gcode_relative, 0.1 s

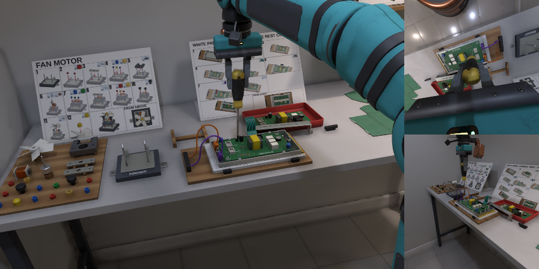R 581 242 260, -1 1 -100, -14 99 2, 31. Camera -210 266 566, 86 9 -50, 5 -100 -8

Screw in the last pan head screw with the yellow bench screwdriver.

G91 G1 X8.1 Y-10.6 Z0.6 A0.0 B-0.3 C10.9 S0.1
